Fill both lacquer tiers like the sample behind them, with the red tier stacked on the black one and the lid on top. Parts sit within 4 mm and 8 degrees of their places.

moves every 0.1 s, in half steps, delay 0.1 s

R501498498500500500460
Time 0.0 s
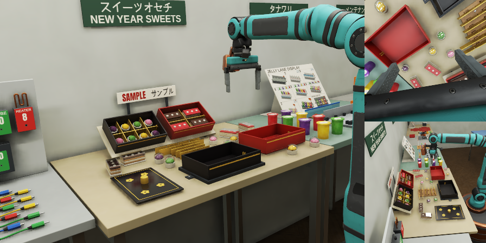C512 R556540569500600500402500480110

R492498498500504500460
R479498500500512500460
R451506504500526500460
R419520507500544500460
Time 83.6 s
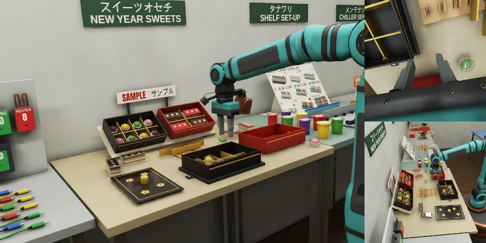C512 R536580561500600499446500584041

R501522644
R499532615
R501534582
R501524546
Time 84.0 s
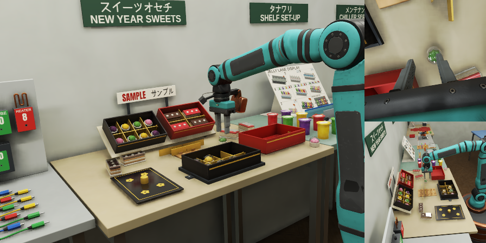C512 R536584579500600499446500584041

hold
hold
hold
hold
R502510499500500500514
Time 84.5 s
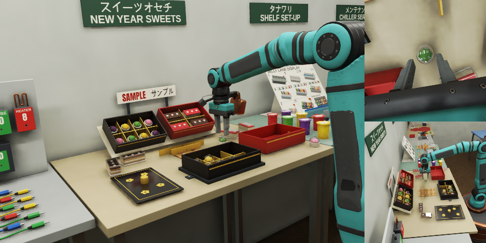C512 R536586584500600500446500584041

R503522497
R505534497
R503536497
R503526497
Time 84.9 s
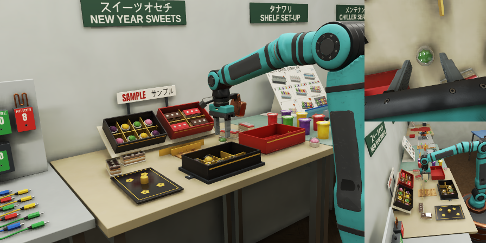C512 R536589584500600500446500584055

hold
hold
R502500499
hold
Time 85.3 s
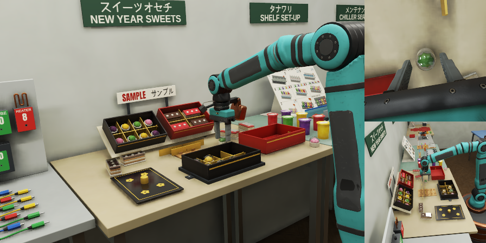C512 R536593583500600500446500584055

hold
hold
R501498498500500500479
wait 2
R502496499500500500497
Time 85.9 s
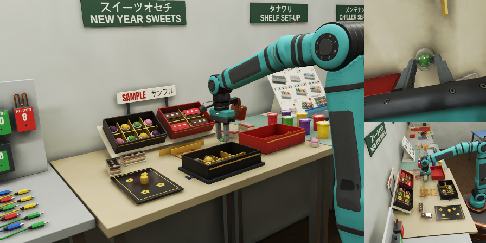C512 R536593583500600500446500584036

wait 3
R501498498
hold
hold
R501482498
R502464494
R500436479
R496412459
